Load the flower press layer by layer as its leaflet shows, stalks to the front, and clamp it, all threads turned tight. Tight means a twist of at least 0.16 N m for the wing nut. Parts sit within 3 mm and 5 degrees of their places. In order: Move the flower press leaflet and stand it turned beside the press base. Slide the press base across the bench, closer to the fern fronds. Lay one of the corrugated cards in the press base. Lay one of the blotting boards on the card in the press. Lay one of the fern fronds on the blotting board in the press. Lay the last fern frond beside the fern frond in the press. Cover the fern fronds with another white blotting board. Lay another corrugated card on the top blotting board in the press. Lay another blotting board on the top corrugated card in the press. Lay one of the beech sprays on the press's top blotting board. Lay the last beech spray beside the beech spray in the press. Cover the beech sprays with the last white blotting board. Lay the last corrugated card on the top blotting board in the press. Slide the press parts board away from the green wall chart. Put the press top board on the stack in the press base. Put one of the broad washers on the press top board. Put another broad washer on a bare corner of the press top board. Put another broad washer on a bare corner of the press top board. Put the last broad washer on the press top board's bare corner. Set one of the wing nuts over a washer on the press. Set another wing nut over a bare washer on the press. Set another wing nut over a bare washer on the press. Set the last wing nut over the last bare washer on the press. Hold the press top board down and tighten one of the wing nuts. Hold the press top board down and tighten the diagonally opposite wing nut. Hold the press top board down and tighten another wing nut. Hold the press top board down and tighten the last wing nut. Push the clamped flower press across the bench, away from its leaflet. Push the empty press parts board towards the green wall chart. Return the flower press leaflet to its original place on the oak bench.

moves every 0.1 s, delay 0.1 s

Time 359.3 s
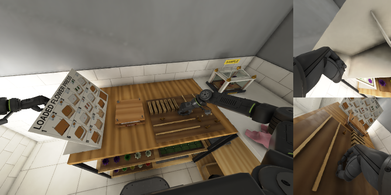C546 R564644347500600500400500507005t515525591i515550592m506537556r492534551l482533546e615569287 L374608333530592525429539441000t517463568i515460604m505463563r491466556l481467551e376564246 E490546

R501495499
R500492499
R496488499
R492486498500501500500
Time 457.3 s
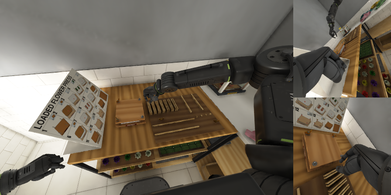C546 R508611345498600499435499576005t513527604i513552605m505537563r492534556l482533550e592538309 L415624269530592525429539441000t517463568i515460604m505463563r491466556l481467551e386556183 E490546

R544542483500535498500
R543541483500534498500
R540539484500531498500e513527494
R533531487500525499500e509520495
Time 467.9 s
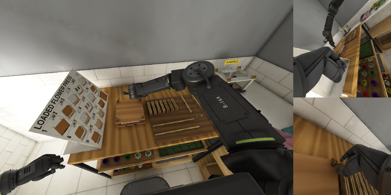C546 R492627371501599511533490594011t513522604i513557605m506536561r491534552l482533548e548551321 L415624269530592525429539441000t517463568i515460604m505463563r491466556l481467551e386555183 E490546

Rl500500502
Rr500500502
Rr500500502
hold
Rt500502500i500498500
R501497499t500504500i500496500
R502494499
R505487498i500497499e503490500
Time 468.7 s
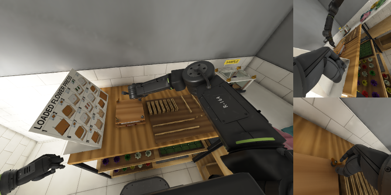C546 R492627371501599511533490594008t513525604i513554605m506537562r492534555l482533550e548550321 L415624269530592525429539441000t517463568i515460604m505463563r491466556l481467551e386555183 E490546

R510482497498499501500t500507498i501493498m500500498r500500498l501500498e511483499
R524479494492498502500t500499500i499500500m499500500r500500501l501500500
R540480489486497503500t500503499i500497499r500500499l500500499
R557483484481496505500t500506499i501494499m500500498r500500498l500500498
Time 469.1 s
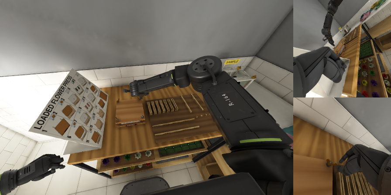C546 R497621370499600506532495595003t513528603i513550604m505537561r492534555l482533550e557544320 L415624269530592525429539441000t517463568i515460604m505463563r491466556l481467551e386555183 E490546

R570487481477495506500t501509497i502491497e574488485
R577489479474494506500t499497501i499504501m500500501r500500501l500500501e574492479
R579491478472494506500m500500502e570498474
R579491477472494506500t499493502i498507502e564504471
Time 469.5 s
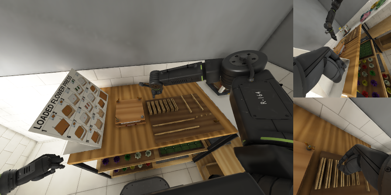C546 R521616363493597478525523594000t513531603i514547604m505537561r492534554l482533549e583540313 L415623269530592525429539441000t517463568i515460604m505463563r491466556l481467551e386555183 E490546

R578492477474494507500m500500501r500500501e557507469
R578496477480494505500i500501501e552508466
R578501476488494504500e550511462
R577508474499494501500e552514453
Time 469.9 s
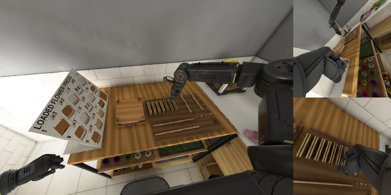C546 R548614354489587451516550585005t512526604i513552605m505537562r492534555l482533550e603543301 L415624269530592525429539441000t517463568i515460604m505463563r491466556l481467551e386555183 E490546

R577515473509494499500e553516442
R575520472517494497500e551525433
R574522472520495497500
R574522472522495497500
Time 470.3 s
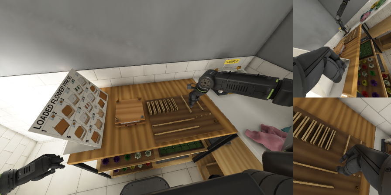C546 R576620345493592461510539592005t512526604i513552606m505537562r492534555l482533550e622551278 L414623269530592525429539441000t517463568i515460604m505463563r491466556l481467551e385555183 E490546

R573522472522495497500
R570521473521495497500
R565520475519496497500
R552516480516497497500
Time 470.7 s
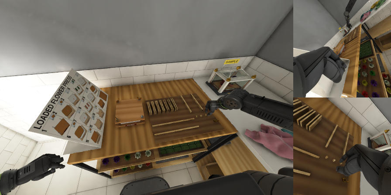C546 R602628337497599487505513599005t512526604i513552606m505537562r492534555l482533550e629560250 L414623269530592525429539441000t517463568i515460604m505463563r491466556l481467551e385556183 E490546

R537511485511498497500
R520506492506499499500
hold
R502500499501500500500
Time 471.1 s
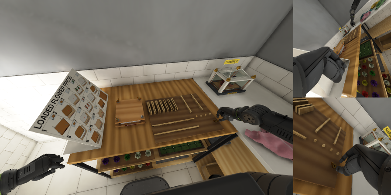C546 R614632333499600500502500600005t512526604i513552606m505537562r492534555l482533550e629562241 L414623269530592525429539441000t517463568i515460604m505463563r491466556l481467551e385556183 E490546

hold
hold
hold
hold
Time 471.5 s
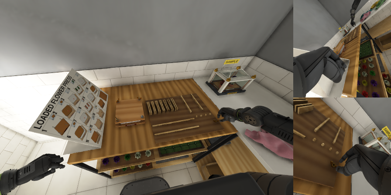C546 R615632333500600500502500600005t512526604i513552606m505537562r492534555l482533550e629562241 L414624269530592525429539441000t517463568i515460604m505463563r491466556l481467551e385556183 E490546

R499500501
R498500501
hold
hold
hold
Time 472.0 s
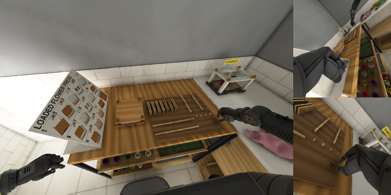C546 R614632333500600500502500600005t512526604i513552606m505537562r492534555l482533550e629562241 L414624269530592525429539441000t517463568i515460604m505463563r491466556l481467551e385556183 E490546

R504503501500499500500
R508508503
R508513502
R505516501500499500500
R501515500e501494510
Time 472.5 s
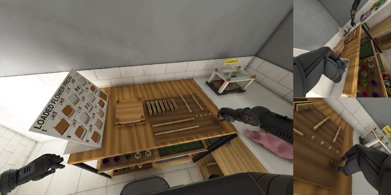C546 R616635334500600500501500600005t512526604i513552606m505537562r492534555l482533550e630561244 L414624269530592525429539441000t517463568i515460604m505463563r491466556l481467551e385556183 E490546

R500511500
R499506499
hold
hold
